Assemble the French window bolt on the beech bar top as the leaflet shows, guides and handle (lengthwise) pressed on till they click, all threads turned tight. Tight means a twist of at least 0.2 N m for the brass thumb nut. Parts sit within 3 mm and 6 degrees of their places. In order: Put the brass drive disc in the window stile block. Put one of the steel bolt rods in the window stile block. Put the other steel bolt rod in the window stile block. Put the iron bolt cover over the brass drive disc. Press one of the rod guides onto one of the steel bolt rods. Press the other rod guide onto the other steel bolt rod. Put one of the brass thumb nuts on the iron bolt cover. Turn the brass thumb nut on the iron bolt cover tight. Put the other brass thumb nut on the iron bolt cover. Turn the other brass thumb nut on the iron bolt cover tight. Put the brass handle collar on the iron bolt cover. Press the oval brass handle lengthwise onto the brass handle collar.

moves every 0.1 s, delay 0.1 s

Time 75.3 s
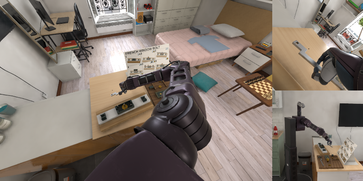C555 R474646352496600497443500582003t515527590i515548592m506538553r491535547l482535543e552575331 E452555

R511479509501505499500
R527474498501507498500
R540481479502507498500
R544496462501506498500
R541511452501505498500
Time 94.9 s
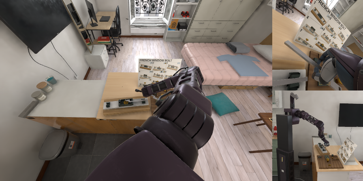C555 R525666356500600500545500589003t514527590i515548592m506538553r491536547l481536543e564577323 E452555

R469488463500488500500
R469490470500490500500
R476494481500494500500
R482497490500496500500e485499510
R483498491500497500500e475489520
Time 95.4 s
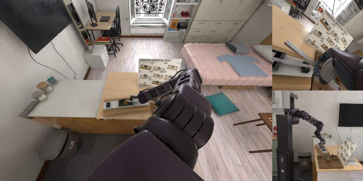C555 R514662343500600500532500595003t514527590i515548592m506538553r491536547l481536543e561580324 E452555

R482497492500497500500e467481527
R480497490499496500500e462481526
R474497489499495500500e452481526
R464498487500493500500e439483524
R453497487500492499500e430486519
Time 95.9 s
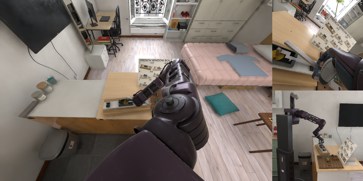C555 R503661338499600500525501597003t514527590i515548591m506538553r491536547l481536543e540572336 E452555

R443499489501490499500e432495510
R436503491500489499500e439504501
R434509494500488499500e446509495
R434513500500488500500e450512490
R438521509500487500500e456514487
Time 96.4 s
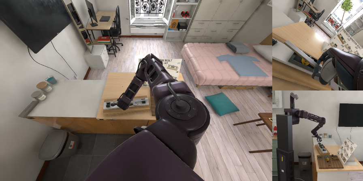C555 R475664335500600500508500600003t514527590i515548591m506538553r491536547l481536543e510573337 E452555

R445528517500486500500e467519485
R462528519500488501500e483522486
R479522518500492501500e496521489
R493512511500496501500e502512495
R499505504e503507498
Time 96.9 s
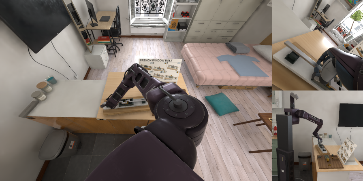C555 R455676343500600500490500599003t514527590i515548592m506538553r491536547l481536543e501582331 E452555

hold
hold
hold
hold
R501499499
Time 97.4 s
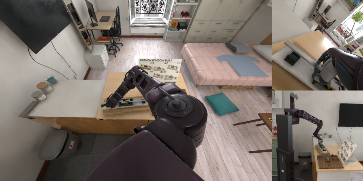C555 R454676343500600500489500599003t514527590i515548592m506538553r491536547l481536543e502583331 E452555

R501499499
R501499499
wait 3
R500501499496500499500
R500502499492500499500
R500503500489500499500
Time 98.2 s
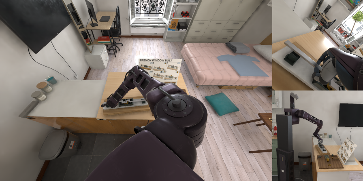C555 R455677343501600497489503599003t514527590i515548592m506538553r491536547l481536543e502583331 E452555

R500504500488500499500
R500505500492500499500
R500504499
R500503499
R500501500
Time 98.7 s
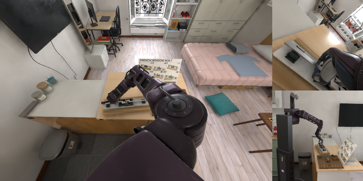C555 R455680343502599484489516598003t514527590i515548592m506538553r491536547l481536543e502583331 E452555

R500501500507500501500
R500501499514500503500
R500502497516500504500
R500503497513500504500
R500504497507500503500
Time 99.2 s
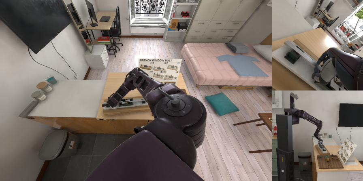C555 R455681344498600500489500599003t514527591i515548591m506538553r491536547l481536543e502587329 E452555

R500504498
R501503498
hold
hold
R500500499t500504499i501496498
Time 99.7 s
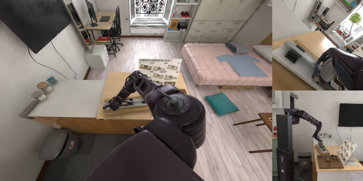C555 R455682343496600504489496599003t514527590i515548591m506538553r491536547l481536543e502588328 E452555

Rt500501500i500499500e497498500
Rt500498500i500502500
Rt500496500i499504500
Rt500493501i499509500m500500502r500500501l500500501
Rt500495500m500500505l500498503
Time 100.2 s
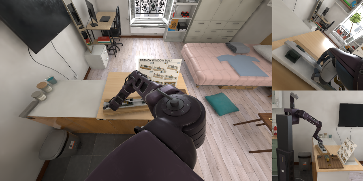C555 R455683344496600504489496599009t514523591i515552592m506538553r491536547l481536543e501588328 E452555

Rt500499500m500498506r500498505l501498506
Ri500501500m500499506r500499503l501499504
R500498500m500500504r501498503l500499504
R501494501r501499503l500499504
R507485501m500500502l500500505
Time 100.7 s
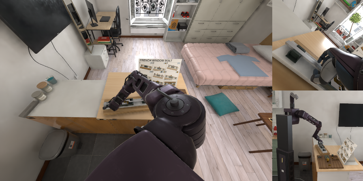C555 R455682344497600504489496599012t514522591i514557592m506537561r492533553l482532549e501587328 E452555

R519474500500498500500r500500502l501500505
R534468500500497500500t499491500i499511499l500500501
R548470500499495499500t499484506i499518507r499500501l500500499e553476520
R558475500499494499500t499484507i499515507
R562481500499494499500t499489505i499509505l500500499e568482507
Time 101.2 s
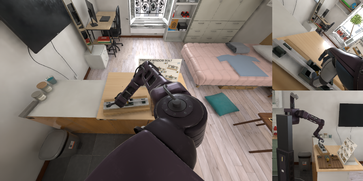C555 R472669344497600503483496599034t513508596i513573598m506536562r491533555l482532551e521577337 E452555

R563485501499495499500t500494502l500500499e568483500
R564488501499495499500t500497501e565482495
R564492501499494499500e561481490
R565497500499493498500e558481486
R557502501499493498500
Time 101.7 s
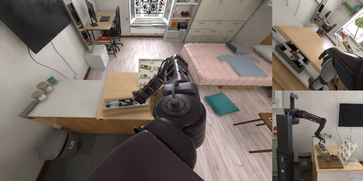C555 R503664345499600501474498596041t513502598i512576599m506536562r491533555l482532551e551569334 E452555

R541508500499494499500
R523510500499496499500
R510506500
R502502500
hold
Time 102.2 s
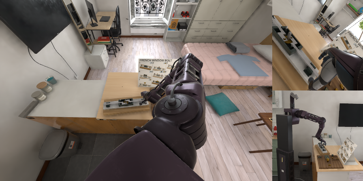C555 R515667345500600500468500595041t513502599i512576599m506536562r491533555l482532551e558566331 E452555

hold
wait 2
R498499500
R497499500
hold
R498500499
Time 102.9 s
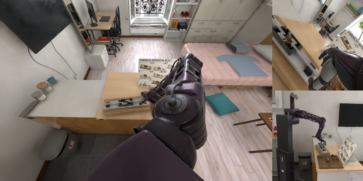C555 R515667345500600500468500595041t513502599i512576599m506536562r491533555l482532551e558567331 E452555

hold
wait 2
Rt500499501i501502502m499500503
Rt500496504i503506505m499503517
Rt501491505i504510505m499519534
Rt502490503i505510502m500540537
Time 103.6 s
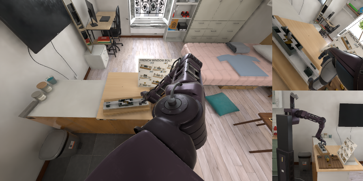C555 R514667345500600500468500595047t513499601i514581603m505537574r491533555l482532551e558567331 E452555

Rt501493501i505505501m501543523
Rt499496500i503502500m501535507
hold
hold
B500500499
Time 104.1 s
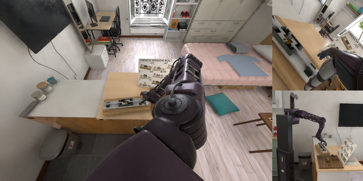C555 R514667345500600500468500595080t513489603i519587605m505588605r491533555l482532551e558567331 E452555

B503498492
B507494477
B512489460
B516486446
B520483436
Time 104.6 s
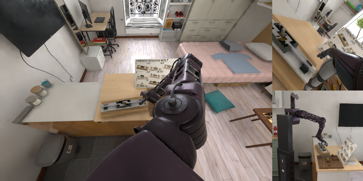C555 R515667346500600500468500595080t513489603i519586605m505589605r491533555l482532551e560567332 E452555

B521482433
R499499499500499500500 B520482435
B517484442
B513488454
B509493471
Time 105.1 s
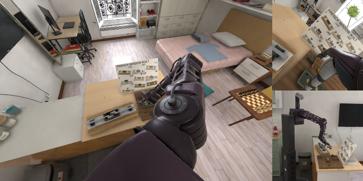C555 R515667345500600500467500594080t513489603i519586605m505589605r491533555l482532551e559566330 E452555

hold
hold
hold
hold
hold
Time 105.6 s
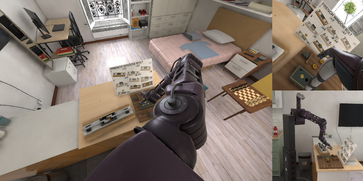C555 R515667345500600500467500594080t513489603i519586605m505589605r491533555l482532551e558567332 E452555

hold
hold
hold
R499501499t500501500i501501499m500498500
R500511499t500505501i501497500m500494500
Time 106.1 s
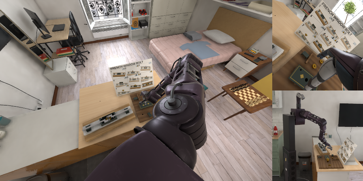C555 R515667345500600500467500594080t513489603i519586605m505589605r491533555l482532551e558567331 E452555

R501523498t500507501i500497500
R501533498i500500499m500496500
R500534498i500502498
R500522499i500503498
R500509499t500501500i500506498m500499500
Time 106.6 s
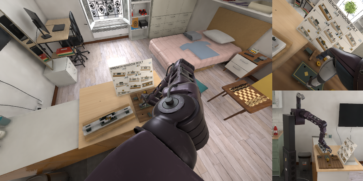C555 R515680345500600500467500594072t513497604i519579607m505583605r491533555l482532551e551576331 E452555

Rt499500500i501506498
hold
R499499499
R501500499
R504501500500501500500
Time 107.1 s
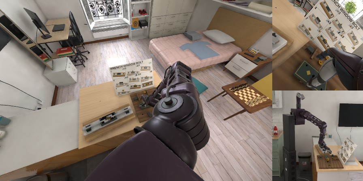C555 R515681345500600500467500594072t512497604i520581607m505582605r491533555l482532551e551576331 E452555

R510505500
R517511499
R517514499
R511513499e503510494
R504512500e501511494
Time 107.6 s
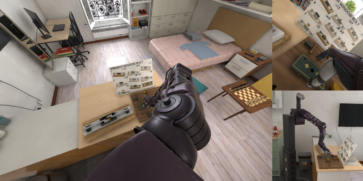C555 R522686345500600500468500595072t512497604i520581607m505582605r491533555l482532551e552579329 E452555

R501513499
R500512499
R499510499
R500506500
hold
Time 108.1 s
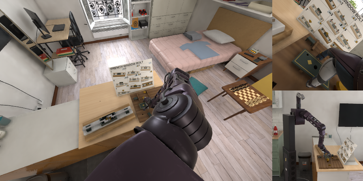C555 R522691345500600500468500595072t512497604i520581607m505582605r491533555l482532551e551584327 E452555

hold
hold
Rt500506500i500501498m500494500
hold
Rt500505500i500500499m500494500
Rt500505500i500496500m500495500
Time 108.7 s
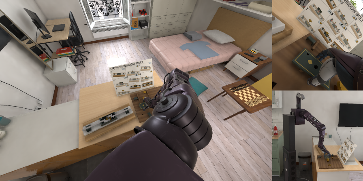C555 R522691345500600500468500595064t512502604i520582605m505576605r491533555l482532551e551584327 E452555

Rt500505500i500494500m500495500
Rt500505500m500495500
Rt500501500i500496500m501500500
Ri500495500
Ri500495500
Ri499500500
Rt501513499i500495500m499493499r500501499l501501499
Rt502526497i499488500m499487499r500500498l501500498
Rt502535493i499483499m499483497r500500497l501500498
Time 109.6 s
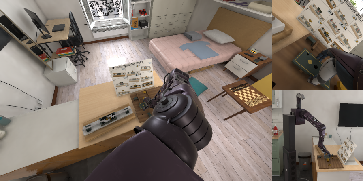C555 R522691345500600500468500595054t513507604i520573605m505573605r491534554l482533550e551584327 E452555

Rl501500498
Rt503535492i499482498m500482496r500500498l501500498
Rr500500498l500500498
Rr500500498l500500498
hold
Rr500501498l500501498
hold
R499496499
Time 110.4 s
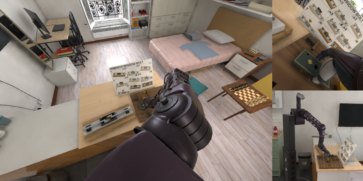C555 R522691345500600500468500595052t513508605i520572605m506572605r492534549l482534545e551584327 E452555

R498489499r500501499l500501498
R496470498
R492452495
R485440490500498500500t502535491r500501499
R479442485500497500500
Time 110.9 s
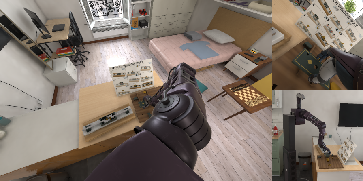C555 R519676343500600500468500595052t512508605i520572605m506572605r492535548l482535543e558573329 E452555

R479461485500497500500
R482481488500498500500
R489495493
R494498497
hold
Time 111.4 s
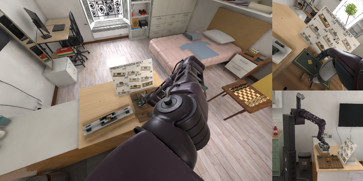C555 R513666339500600500465500594052t512508605i520572605m506573605r492536547l482535543e560568329 E452555

hold
hold
B502503500
B507512500
B514524500
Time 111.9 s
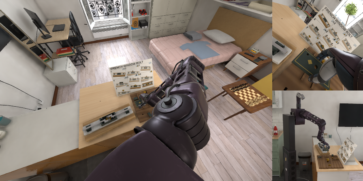C555 R512666338500600500465500594052t512508605i520572605m506573605r492536547l482535543e558568329 E452555

B521536500
B526545501
R495499499 B529551501
B530553501
B530552500
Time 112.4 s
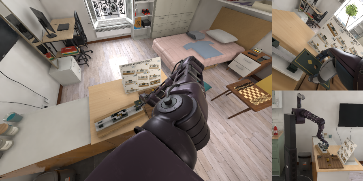C555 R512666338500600500465500594052t512508605i520572605m506573605r492536547l482535543e560569329 E452555

B526545500
B521537500
B515525500
Rt504534491 B508513500
hold
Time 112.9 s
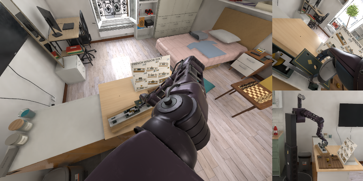C555 R514666339501600500465500594052t512508605i520572605m506573605r492536547l482535543e562568330 E452555

hold
hold
hold
hold
hold
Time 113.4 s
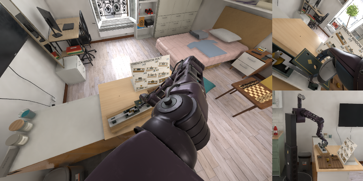C555 R513666339500600500465500594052t513508605i520572605m506572605r492536547l482535543e560568329 E452555

hold
hold
hold
hold
R493497495500499500500
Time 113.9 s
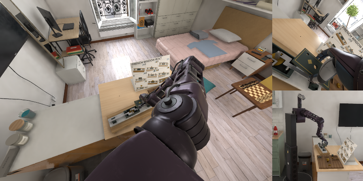C555 R513666339500600500465500594052t513508605i520572605m506572605r492536547l482535543e560568329 E452555

R486495490500498500500t501534492
R473492481500497500500
R463490474500496500500
R456491469500495500500
R456495469500495500500e470520506
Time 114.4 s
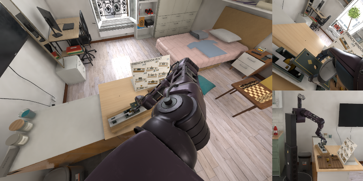C555 R500663330500600500460500592052t512508605i520572605m506573605r492536547l482535543e554574331 E452555

R467503476500496500500
R479509486500497500500
R492508494
hold
hold
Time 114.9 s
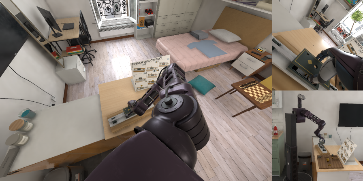C555 R490666323500600500456500590052t512508605i520572605m506573605r492536547l482535543e545580332 E452555

hold
hold
R499499499
hold
R499501499t504534492i498482498
R499503499
